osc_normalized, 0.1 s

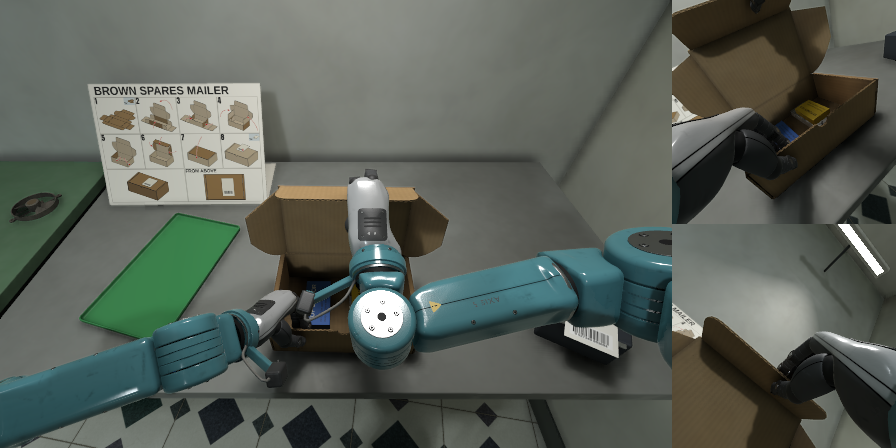R 529 -37 1062, 87 -2 -48, 48 -1 87, 0, tips 15 39 124, 21 52 125, 4 52 126. L 403 58 860, 2 -34 -94, -98 20 -9, 0, tips 16 -40 124, 22 -53 125, 4 -50 125. Base. Head 0 45. Camera 144 0 1380, 71 0 -70, 0 -100 0

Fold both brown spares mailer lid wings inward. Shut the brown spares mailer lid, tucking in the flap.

[-0.074, 0.001, -0.009, -0.007, -0.017, -0.004, 1.00, 0.000, 0.000, 0.000, 0.000, 0.000, 0.000, 0.000, 0.000, 0.000, 0.000, 0.000, 0.000, 0.000, 0.000, 0.000, 1.00, 0.000, 0.000, 0.000, 0.000, 0.000, 0.000, 0.000, 0.000, 0.000, 0.000, 0.000, 0.000, 0.000, 0.000]
